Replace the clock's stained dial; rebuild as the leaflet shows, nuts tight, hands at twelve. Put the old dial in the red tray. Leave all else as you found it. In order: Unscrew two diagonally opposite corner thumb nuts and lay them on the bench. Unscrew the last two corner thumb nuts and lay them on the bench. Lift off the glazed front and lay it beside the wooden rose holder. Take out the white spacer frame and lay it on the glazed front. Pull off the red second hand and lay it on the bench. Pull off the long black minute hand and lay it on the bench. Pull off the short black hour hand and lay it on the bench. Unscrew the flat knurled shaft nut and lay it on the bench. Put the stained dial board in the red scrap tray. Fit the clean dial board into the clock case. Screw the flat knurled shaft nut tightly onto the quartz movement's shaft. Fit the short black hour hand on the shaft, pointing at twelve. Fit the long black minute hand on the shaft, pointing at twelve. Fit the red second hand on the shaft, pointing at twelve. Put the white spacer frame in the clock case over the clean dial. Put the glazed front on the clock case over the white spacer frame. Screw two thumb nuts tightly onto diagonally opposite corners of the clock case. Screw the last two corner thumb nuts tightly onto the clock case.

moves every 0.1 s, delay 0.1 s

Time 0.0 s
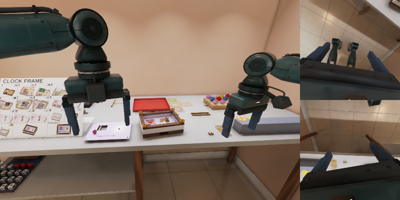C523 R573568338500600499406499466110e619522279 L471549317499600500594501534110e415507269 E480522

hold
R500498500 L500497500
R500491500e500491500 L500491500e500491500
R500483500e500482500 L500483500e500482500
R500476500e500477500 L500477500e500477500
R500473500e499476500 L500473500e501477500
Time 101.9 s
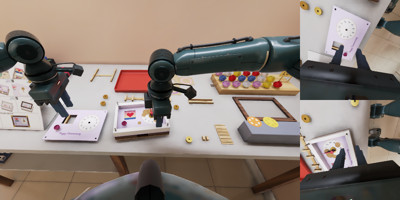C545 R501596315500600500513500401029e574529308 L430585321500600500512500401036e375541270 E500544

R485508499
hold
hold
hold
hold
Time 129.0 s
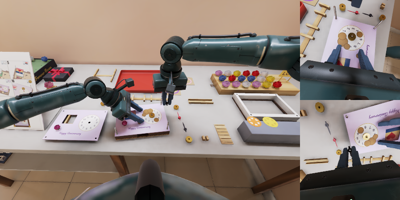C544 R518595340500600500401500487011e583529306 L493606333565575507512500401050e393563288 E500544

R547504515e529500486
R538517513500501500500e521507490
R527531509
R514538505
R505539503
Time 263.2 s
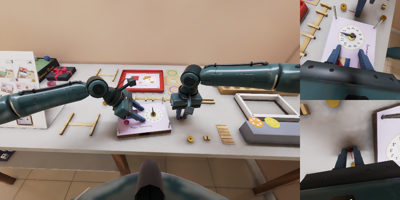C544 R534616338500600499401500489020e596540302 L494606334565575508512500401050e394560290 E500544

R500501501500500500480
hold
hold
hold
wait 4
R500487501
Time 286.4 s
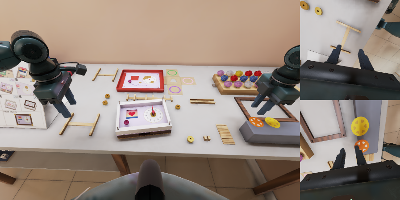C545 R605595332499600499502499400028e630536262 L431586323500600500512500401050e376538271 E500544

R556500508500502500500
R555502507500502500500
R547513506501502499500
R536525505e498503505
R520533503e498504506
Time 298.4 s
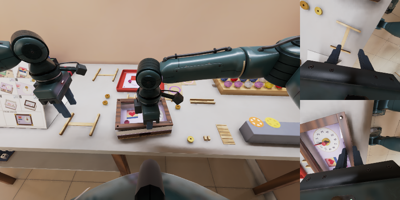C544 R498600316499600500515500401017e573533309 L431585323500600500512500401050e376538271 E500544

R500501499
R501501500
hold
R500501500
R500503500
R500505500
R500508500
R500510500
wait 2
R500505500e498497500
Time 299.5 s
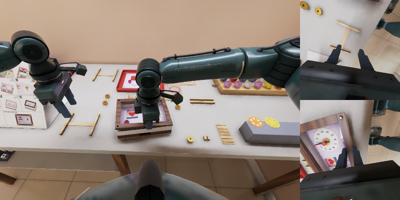C544 R498601317499600500515501401017e573533310 L431586323500600500512500401050e376539272 E500544

R500502500499500499512e498496500
R500501500
hold
hold
R500497500 L501500501500497500500
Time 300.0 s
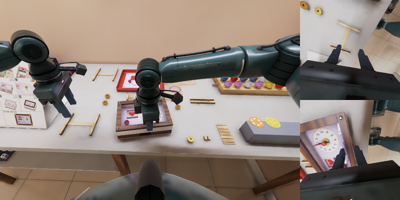C545 R498601316500600499515499401029e572532309 L431585323500600500512500401050e376538271 E500544

R501486500 L503501509500482500500
R503475499500496500500e501494499 L505503517500466500500e508497513
R512479498500480500500e513491496 L505503521500457500500e511496515
R522490497500464500500e523493493 L505503522500456500500
R527497496500457500500 L506503522500456500500
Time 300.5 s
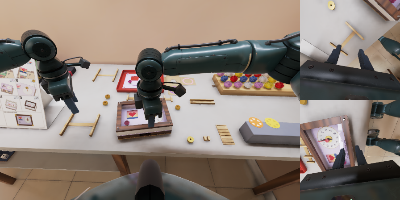C545 R500594316500600500527500404029e575530308 L433587329500600500552500414050e379538276 E500544

R528499495500455499503 L507503522500456500500
R528501495500455499500 L506503521500456500500
R528501495500455499503 L506503521501455500500e513498515
R527500495500455500500 L506503521501456500500e514497515
R527500496500455500503 L506503521500456500497e513499513
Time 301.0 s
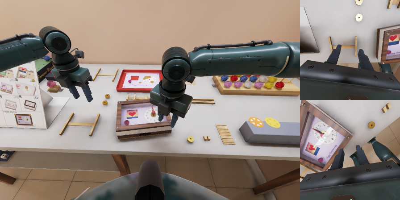C545 R517593313500600500592500462035e593531302 L437589341500600500599500488050e387538286 E500544

R527501496499455499500e525502486 L506503521500456500500e515501514
R527499496500455499503e524500485 L506502522500456500500e515500513
R528501495500455499500e525502483 L506503521500456500500e514500513
R527505495500456500500e523505483 L506504521500456500497e517501512
R522519497499463500500 L506503522501456500500e517502514
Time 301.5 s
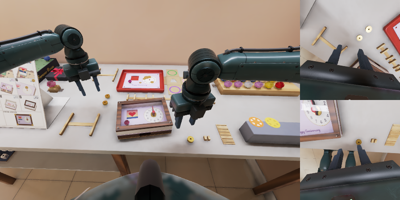C545 R531593311500600500591500542041e606532294 L440589353500600499577500564044e395538294 E500544

R516532498499473499500 L506503522501456500500e516501511
R509537499500485499500 L506503521500455500500e518500512
R503533499 L505503521500456500500e519499512
R500519500 L506504521500456500500
L506509520500457501497
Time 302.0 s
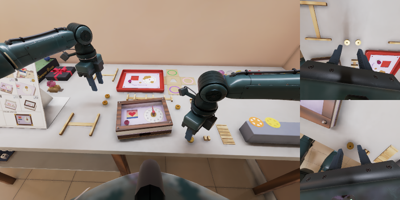C545 R537608310500600500571500570041e609540292 L443591365500600500506500600044e405538300 E500544

R500500500 L505522517500464501500
L503534512501474500500
L501537507501486500500
L500531502
L501518500
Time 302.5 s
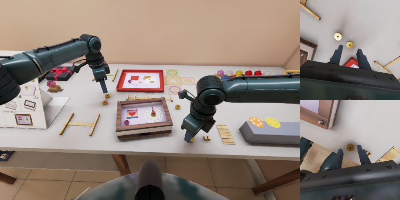C545 R537609310500600500572500570041e609540292 L445605372500600500458500591041e412546303 E500544

L500506500
hold
hold
R501509499500500500497 L500509500500500500497
R503517499500500500494 L501517499500500500494
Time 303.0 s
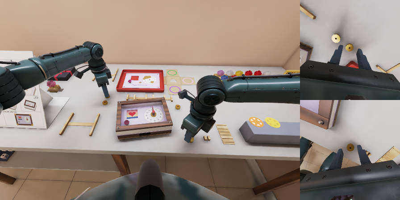C545 R537609310500600500572500570041e609540292 L445608372500600500458500591041e412547304 E500544

R502517499 L501517499
R501512500 L501511500
R500506500 L500506500
hold
hold
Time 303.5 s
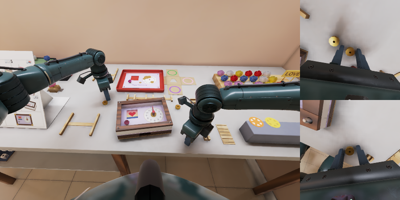C545 R538615310500600500572500570035e609543292 L445614371500600500458500591035e413550303 E500544

R500500500500500500465 L500500500500500500465
hold
hold
hold
hold
hold
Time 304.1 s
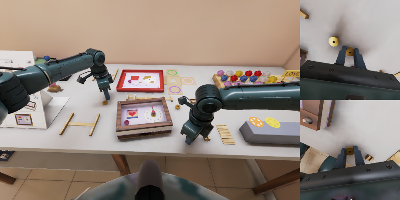C545 R538615310500600500572500570022e609543292 L445614371500600500458500591022e413550303 E500544

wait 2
R500489500 L500488500e498491500
R500477499 L500475500e498485502
R500466499 L500463500e497480501
R498460500 L501458499
R492460504500497500500 L507461491500502500500
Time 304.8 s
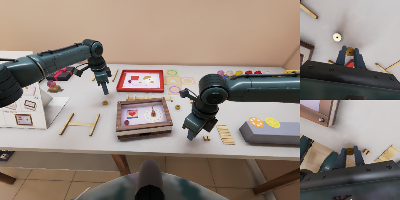C545 R538602310500600500572500570022e610537291 L445601371500600500458500591022e412542303 E500544

R484465507500492500500 L514469481500505500500
R474480512499487500500 L521482472500508500500
R467493516500484500500 L527493465499510500500
R468502515500485500500 L528499462499511500500
R475504512500489500500e476499515 L527501463500510500500
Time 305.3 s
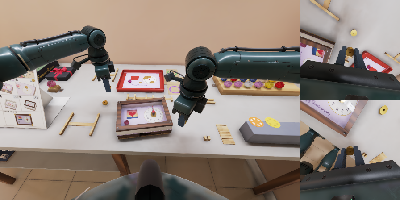C545 R526593315500600500556500583022e601533298 L456592358500600500470500595022e406539301 E500544

R487503507500494501500 L523502469500508499500
R496501502 L517504476499507499500
L509503487
hold
L501500500500500500500
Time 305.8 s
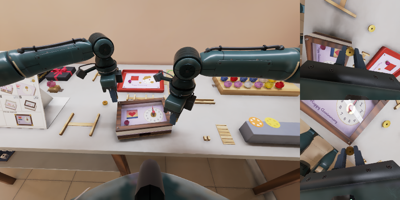C545 R521594318500600500550501587022e594533301 L464593345500600500482500598022e404540299 E500544

hold
R500500501 L501501500
R496504503 L505504501e504497502
R492508505 L509508502
R492509505 L508508503
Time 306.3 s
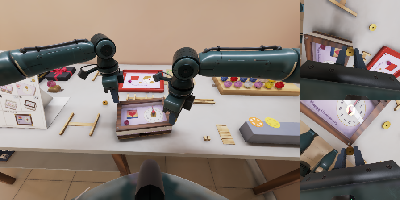C545 R519596319500600499550501587022e593534302 L466595346500600500482500598022e405539300 E500544

R495507504 L505508502
R498506502501500500500 L502507501
R499505501 L500505500
R500503500 L500503500
hold
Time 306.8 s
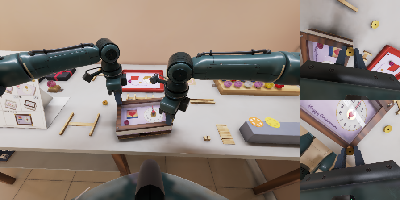C544 R518598320500600500550500587022e591535303 L468597346500600500482500598022e407540301 E500544

hold
R500502500 L500502500
L500501500
R500501500
R500501499 L500501499
hold
R500501500 L500501500
hold
R499501500 L499501500
R500501499 L500501500
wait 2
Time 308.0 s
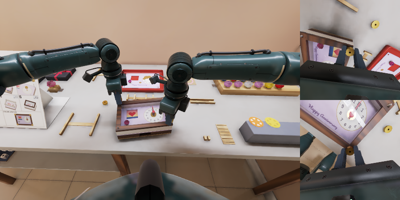C545 R518598320500600500550500587022e591535303 L468597346500600500482500598022e407541301 E500544

R500501501
R500501501 L500502500
hold
R500501501
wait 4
L500501501
L499501500
L500501499
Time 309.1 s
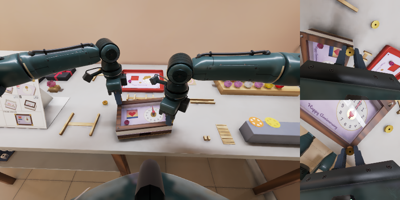C544 R518599320500600500550500587022e591536303 L468597346500600500482500598022e407541301 E500544

hold
L501501501
L500501501
L499501500
hold
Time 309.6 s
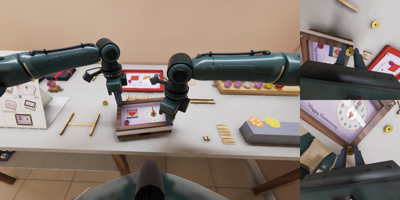C545 R518599320500600500550500587022e591536303 L468597346500600500482500598022e407541301 E500544

L501501499
L501501500
hold
L500502501
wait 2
L499494501
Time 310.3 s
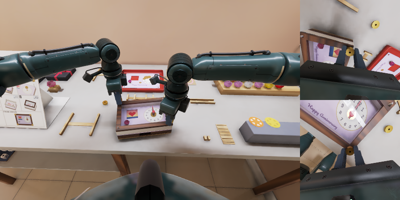C544 R518599320500600500550500587022e591536303 L468597346500600500482500598022e407541301 E500544

L498487500
L494487499
L490493498
L492497499
L497499500
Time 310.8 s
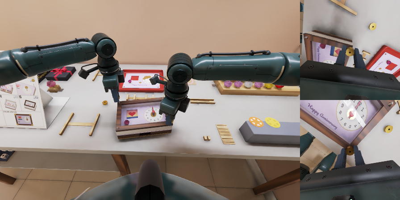C545 R518599320500600500550500587022e591536303 L465593345500600500482500598022e404539300 E500544

hold
hold
L505504501
L509508502
L508510502
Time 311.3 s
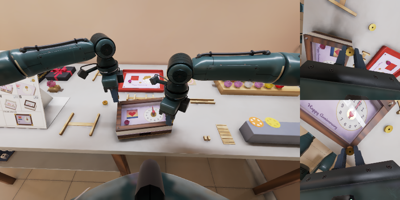C545 R518599320500600500550500587022e591536303 L466595346500600500481500598022e406540300 E500544

L505508501
L502507500
L500505500
L500503500
hold
hold
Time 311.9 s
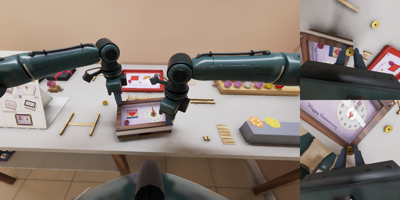C544 R518599320500600500550500587022e591536303 L468597346500600500482500598022e407541301 E500544

L500502501
L500501501
L500501500
hold
hold
hold
hold
L499501500
L500501500
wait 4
L500502500
hold
hold
hold
L500501501
L500501500
L500501499
hold
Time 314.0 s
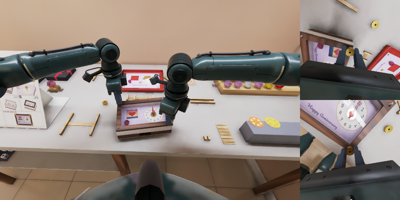C545 R518599320500600500550500587022e591536303 L468597346500600500482500598022e407541301 E500544

L501501501
L500501501
L499501500
L499501499
L500501499
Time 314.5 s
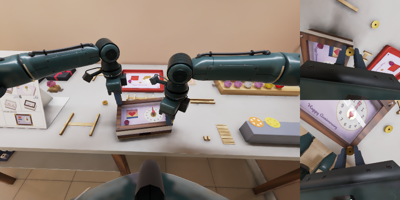C545 R518599320500600500550500587022e591536303 L467597346500600500482500598022e406541301 E500544

hold
L500501500
hold
L500502500
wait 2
L500494500
L498486500
L494486500e495490497
L490494498
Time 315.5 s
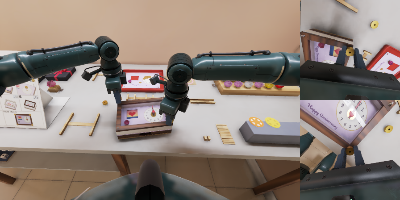C545 R518599320500600500550500587022e591536303 L467595346500600500482500598022e406540301 E500544

L492499498
hold
hold
hold
L505504501
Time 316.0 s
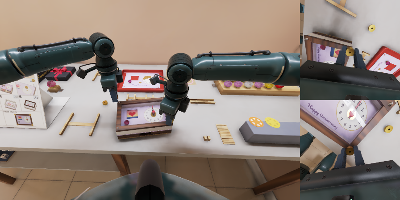C545 R518599320500600500550500587022e591536303 L464593345500600500482500598022e404539299 E500544

L509508502
L508509502
L504508501
L501507500
L501505500
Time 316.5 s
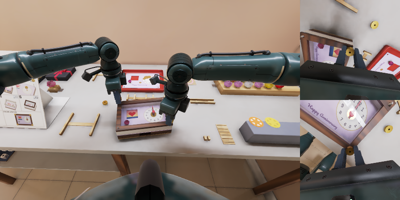C545 R518599320500600500550500587022e591536303 L467597346500600500482500598022e406541301 E500544

L500503500
hold
hold
R500502500 L500502500
R500503500500504500500 L500502500500504500500
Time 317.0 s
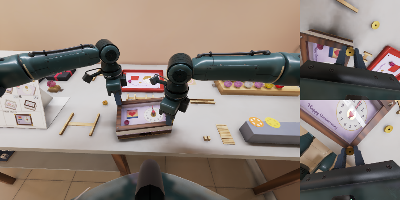C545 R518599320500600500550500587022e591536303 L467598346500600500482500598022e406541301 E500544

R500502500500523500500 L501502500500523500500
R500501500500543500500e500497500 L501500500500543500500
R500501500500553500500 L501500500500554500500
R500501500500556501500 L501500500500556500500e500498500
R500501500500556501500 L501500499500556500500
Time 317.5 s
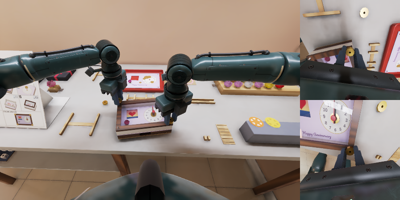C545 R518599320500600500591500541022e591535303 L467599346500600500543500590022e407542301 E500544

R500501500500556501500 L501500499500556500500
R499501500500556501500e500499500 L501500499500556500500
R499501500500556501500 L501500500500556500500
R499501500501556501500 L500500500500556500500e501498501
R500501500501556501500e499499500 L500500500500556500500
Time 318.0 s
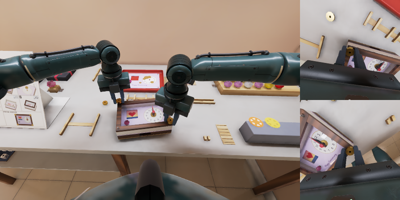C545 R518600320500600500582499442022e591535304 L467599346500600500600500510022e407542301 E500544

R500501500500556501500 L500500500500556500500
R500501500500556501500 L500500500500556500500
R500501500501556501500e499499500 L500500500500556500500
R500501500501556501500 L499500500500556500500
R499501500501556501500e499497500 L499500500500556500500
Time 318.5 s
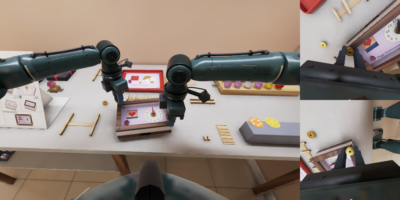C545 R518600320500600500492500400022e591535303 L468599346500600500559500419022e407542301 E500544

R500501500501555501500 L499500500500555500500
R500500500500555501500 L499500500500555500500e501498501
R500500500500556500500 L499500500500556500500
R500500500500556500500e500498500 L499500501500556500500
R500501500500556501500 L499500501500556500500
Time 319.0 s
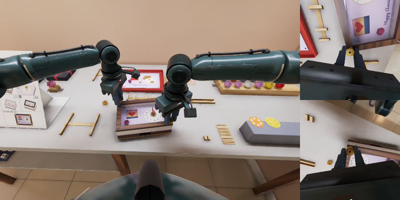C545 R518599320500600500411500455022e591534303 L468599346500600500461500408022e406541301 E500544

R500501500500556500500 L499500501500556500500
R500501500500556501500e499497500 L499500501500556500500e499498501
R500501500501556501500 L500500501500556500500
R500500500501556500500 L500500500500556500500
R500500500500556501500 L500500500500556500500
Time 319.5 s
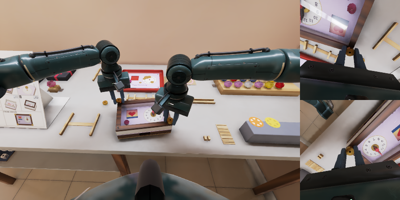C545 R518600320500600500416500554022e591533303 L467599346500600500401500486022e407541301 E500544

R500500500500553501500e499497500 L500500500500553500500e499498501
R500500500501541500500 L500500500500540500500
R500501500501526500510 L500500500500526500510
R500501500500512500508 L501500500500513500508
hold
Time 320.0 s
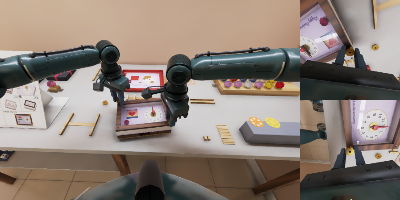C545 R518600320500600500474501596030e590532303 L467599346500600500417500556031e406542301 E500544

hold
R500500500501500500500
hold
hold
R500499500500477500500 L500500500500477500500
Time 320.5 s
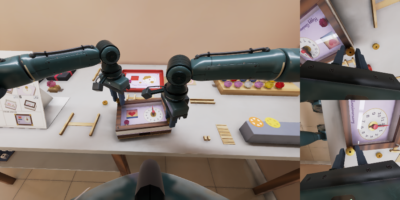C545 R518600320500600500474500597030e590532303 L467599346500600500417500556030e407542301 E500544

R500499500500454500500 L500500500500454500500
R500500500499445500500e500501500 L500500500500445500500e500498500
R500500501500445499500 L500500500500445500500
R500500501500444499500 L500500500500444500500
R500500500500444500500 L499500500500444500500e501499501
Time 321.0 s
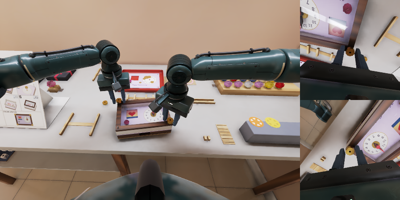C545 R518600320500600500407500536030e591533303 L468599346500600500406500466030e406542301 E500544

R500500500500444500500 L500500500500444500500
R500500499500444499500e500499500 L500500500500444500500
R500500500499444499500 L500501500500444500500
R500500500499444499500 L499500500500445500500e501499501
R500500500500444500500 L500500500500445500500
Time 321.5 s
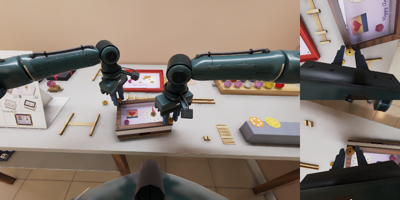C545 R518599320500600500415500447030e591534303 L467599346500600500470500404030e406542301 E500544

R500500500500444500500e500500500 L500499500500444500500
R500500500500445499500 L500500500500444500500
R500500500500445499500 L500500500500444500500e501497501
R500500500500444500500 L500500500500444500500
R500500500500444500500e500501500 L500499500500444500500
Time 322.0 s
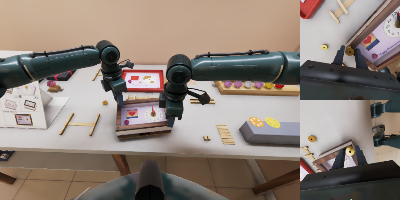C545 R518600320500600500512500401030e591535303 L467599346500600500574501433030e407541301 E500544

R500500500500444500500 L500500500500444499500
R500500500500444499500 L500500500500444499500
R500500500500444499500e500499500 L500501500500445500500
R500500500500444500500 L500500500500445500500e501498501
R500500500500444500500 L500500500500444500500
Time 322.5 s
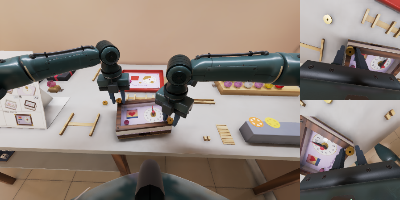C545 R518600320500600500592500460030e591535303 L467599346500600500596500529030e406541301 E500544

R500499500500445500500 L500499500500444500500
R500500500500445499500e498499501 L500500500500444500500e499499501
R500500500500444499500 L500500500500444500500
R500500500500444499500 L500500500500444500500
R501500500500447500500 L500500500500447500500e500501500
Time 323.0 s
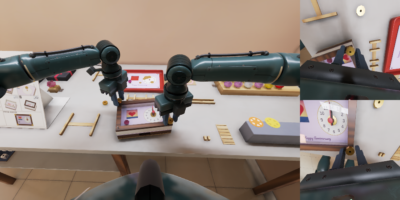C545 R518600320500600500582500558030e591536304 L467599346499600500524500597030e407542301 E500544

R501500500500459500500 L500500500500460499500
R500500500500474500500 L501500500500474499500
R499500500500488500500 L500501500500487500500
L500500500
R500500500
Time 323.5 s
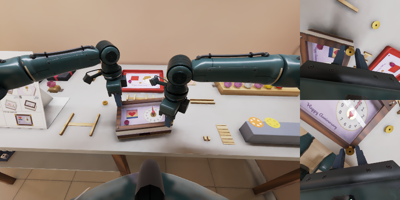C545 R518600320500600500550500587030e591537303 L467599346500600500481500598030e406542301 E500544

R500500500500500500470 L500500500500501500470
L500500500
L500500500500500500500
hold
hold
